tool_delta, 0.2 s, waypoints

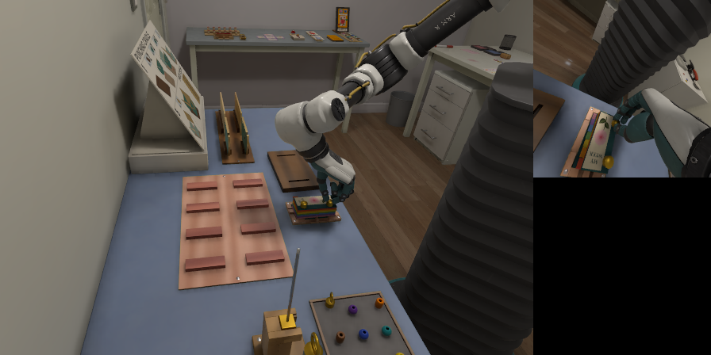R 181 485 633, 0 100 0, 100 0 1, 4, tips 15 37 125, 23 56 126, 6 57 125, -10 40 66, -22 39 60. Base. Camera 1310, 3 57 82, 100 -5 0

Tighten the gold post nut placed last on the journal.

R500499506500500504501t501500500m500500499r500500500l500500500 B500500500
